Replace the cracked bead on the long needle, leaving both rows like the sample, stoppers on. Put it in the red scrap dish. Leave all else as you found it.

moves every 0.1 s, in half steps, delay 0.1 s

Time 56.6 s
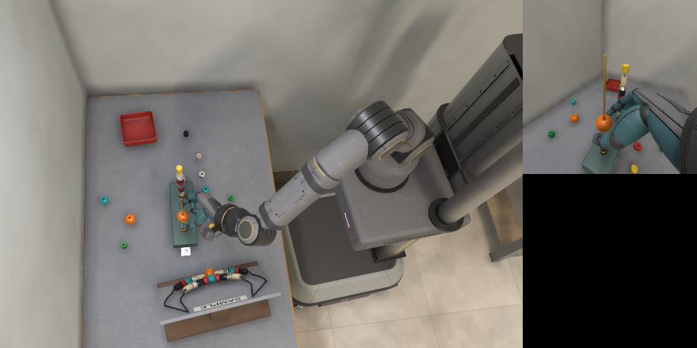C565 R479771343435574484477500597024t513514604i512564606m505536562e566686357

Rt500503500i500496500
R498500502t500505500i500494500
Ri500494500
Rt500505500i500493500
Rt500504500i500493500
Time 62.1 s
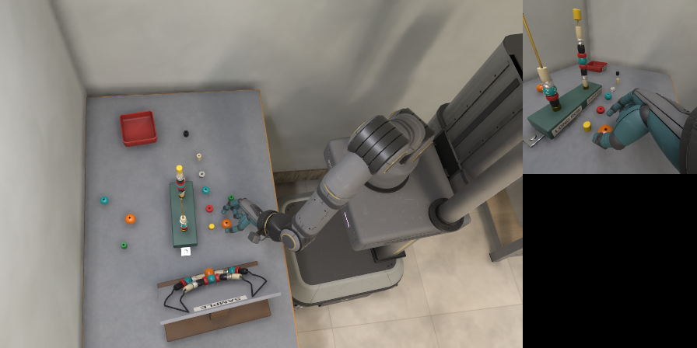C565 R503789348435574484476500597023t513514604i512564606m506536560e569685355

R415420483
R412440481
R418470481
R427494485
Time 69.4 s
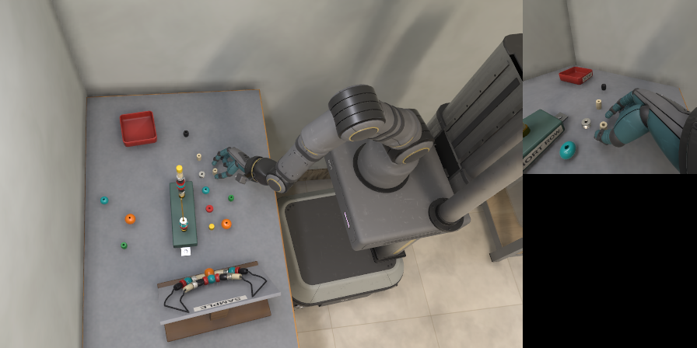C565 R496792384435574484477500597016t513519605i513559605m505537558e561686367

R486442422m500499503
R481454395m500500502
R481460385m500500501
R481464381
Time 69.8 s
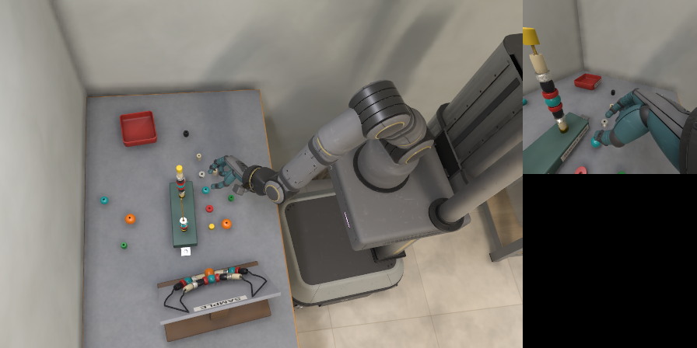C565 R494783368435574484476500597016t513519605i513559605m505536561e567682364

R479466382
R469474393
R459484410
R450498437
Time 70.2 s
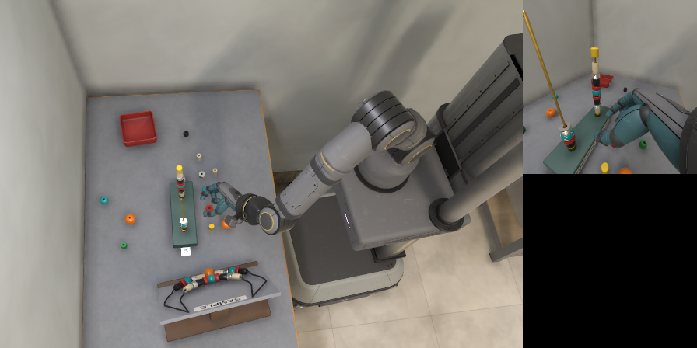C565 R489778349435575485477500597016t513519605i513559605m505536562e567684359

R447508461
R450512479
R461510491
R476506497
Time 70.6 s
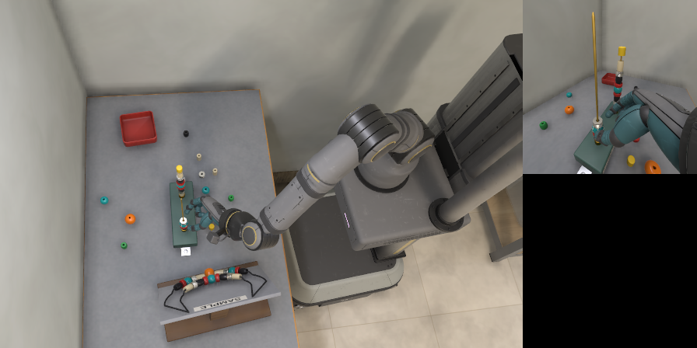C565 R481780343435575485477500597016t513519605i513559605m505536562e563689357

hold
hold
hold
Rt500504500i500497500
Rt500506500i500495500
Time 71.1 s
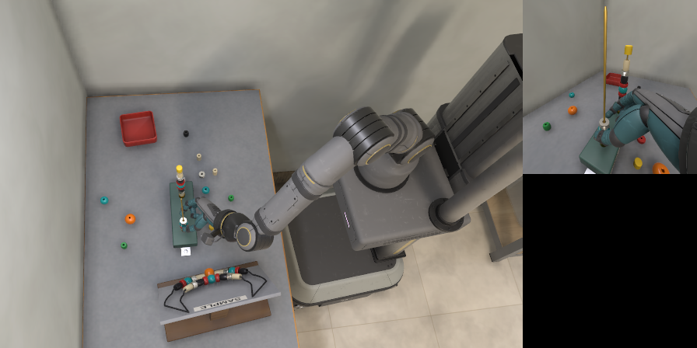C565 R479780343435574484477500597016t513519605i513559605m505536562e561690356

hold
Rt500505500i500495500
Rt500505500i500495500
Rt500505500i500495500
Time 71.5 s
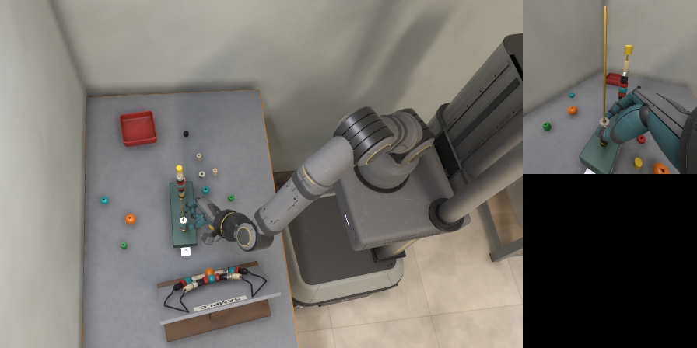C565 R479780343435574484476500597007t513525605i513553606m505536562e561690356

Rt500500499i500494500
Rt500503499i500497499
Rt500508498i501493498m500500499
Rt501513496i502491496m500500497
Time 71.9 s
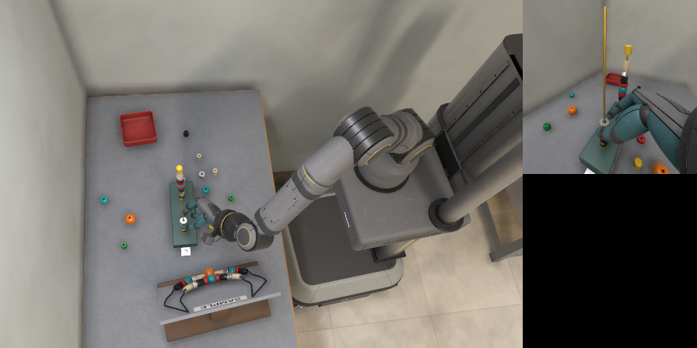C565 R479780343435574484477500597006t513525605i513551606m505536562e561690356

R500498500t501513496i502490496
R500486500t501513496i502489496m500500497
R500472500m500500497
R500446502
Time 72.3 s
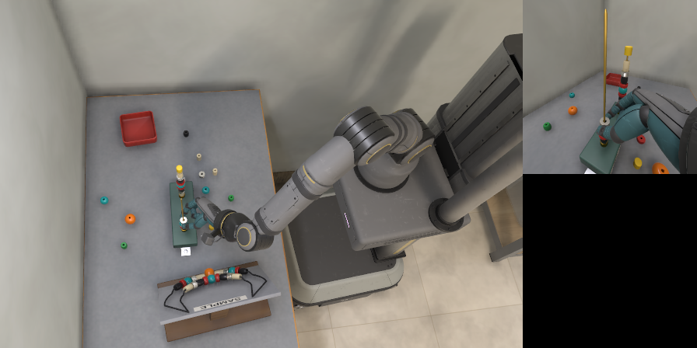C565 R479779343435574484476500597004t513527604i513551605m505536558e562689357

R500424502m500500497
R500408502
R500402502
R500400502m500500498
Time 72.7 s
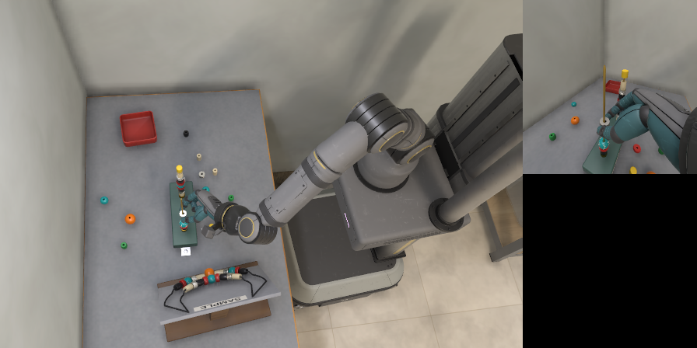C565 R479764343435574484476500597004t513527604i513551605m506536556e567683362

R500400502
R500400502
R500402502m500501499
R500406502
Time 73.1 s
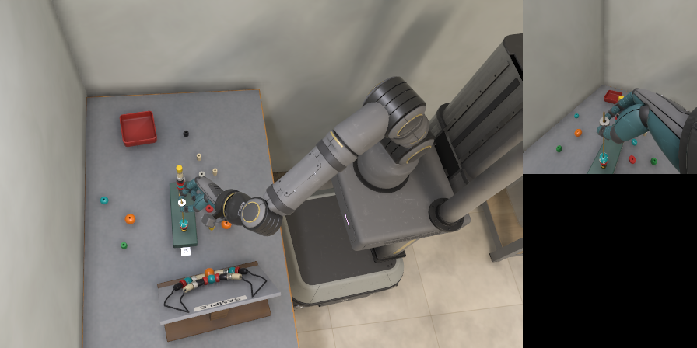C565 R479747343435574484476500597004t513527604i513551605m506537554e574678366

R504412502
R517436506
R537464511
R566502517
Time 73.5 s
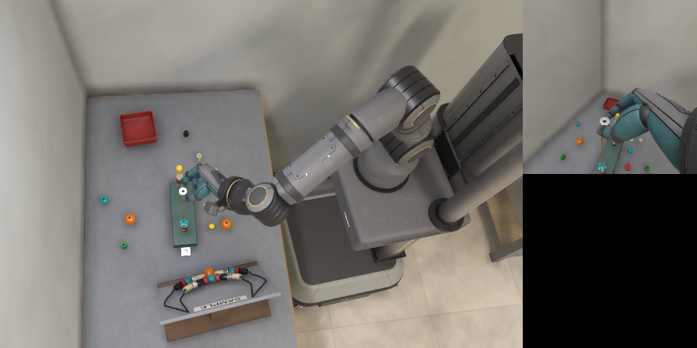C565 R481735343435574484476500597004t513527604i513551605m506537553e577675369

R586532521
R586568521
R572594519
R557614513
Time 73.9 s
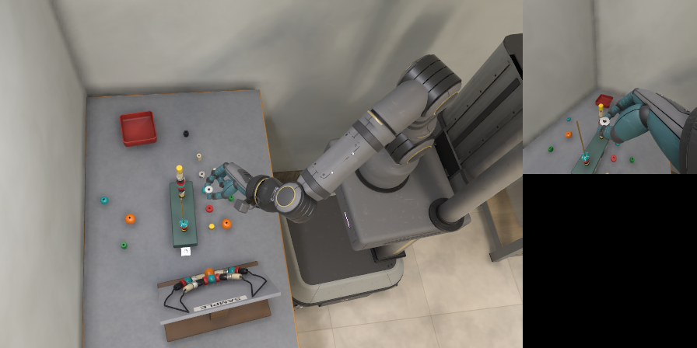C565 R496744347435574484476500597004t513527604i513551605m506537553e586671373

R549620512
R545622512
R545620512
R547620512
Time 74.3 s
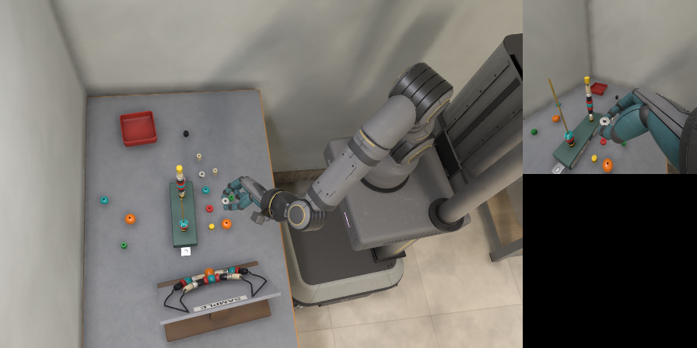C565 R504762349435574484476500597004t513527604i513551605m506537553e583673370

R547620512
R541618511
R533614510
R521600507
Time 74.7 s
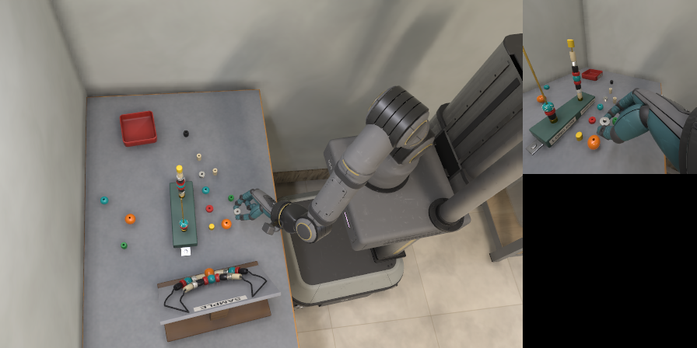C565 R512786351435574484476500597004t513527604i513551605m506537553e571682359

R510584503
R502562500
R500542502
R500522502
